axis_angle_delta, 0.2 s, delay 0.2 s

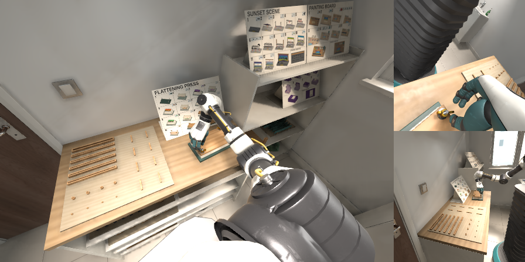R 405 -375 104, 1 1 -100, -26 97 0, 19, tips 15 30 125, 23 64 125, 7 64 125, -10 40 66, -22 39 60. Base. Head -40 46. Camera 55 -57 707, 53 -44 -72, -64 -77 0

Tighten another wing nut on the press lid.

position: -0.6 -0.6 -1.3; rotation: -0.56 0.58 0.59 0.9; gripper: 1.9; thumb: 0.0 0.0 0.0; index: 0.0 0.0 0.0; middle: 0.0 0.0 0.0; ring: 0.0 0.0 0.0; little: 0.0 0.0 0.0
base: 0.0 0.0 0.0
